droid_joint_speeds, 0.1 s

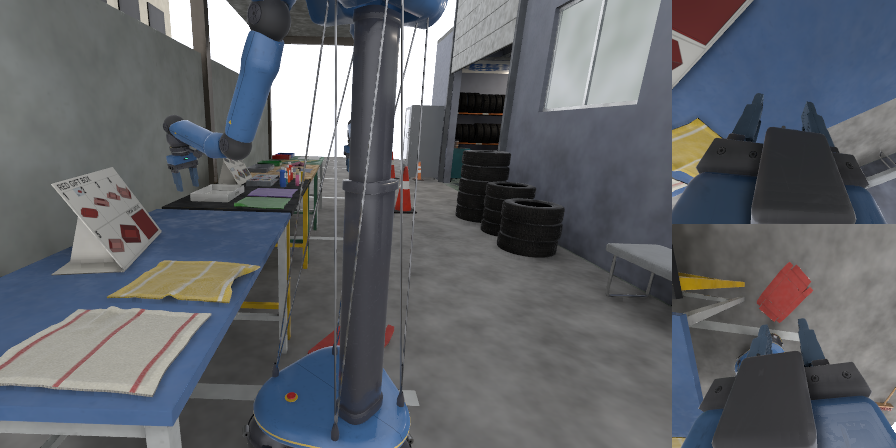R joints 45 20 89 0 -97 -17, 444 -585 1027, 14 -15 -98, -47 -88 6, 40. L joints 9 19 87 10 -102 1, 562 249 1005, 9 -17 -98, 12 -98 18, 56. Torso joints 841. Base. Camera -769 862 1232, 65 -71 -26, -73 -68 3

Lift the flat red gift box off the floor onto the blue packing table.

[0.00, 0.00, 0.00, 0.00, 0.00, 0.00, 0.58, -0.25, -0.34, 0.17, 0.14, 0.35, 0.74, 0.40, 0.000, 0.000, 0.000, 0.00]
